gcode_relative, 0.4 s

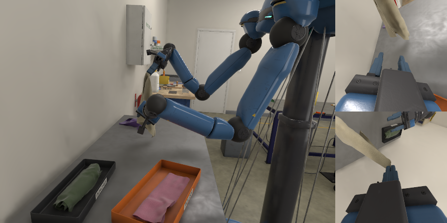R 602 -132 392, 39 73 -57, -29 68 67, 2. L 583 87 201, 33 -82 -47, -82 0 -57, 44. Base. Camera 418 998 469, 7 -97 -24, -100 -8 5

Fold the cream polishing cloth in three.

T1 G91 G1 X0.0 Y0.0 Z0.0 A0.0 B0.0 C0.0 S0.4
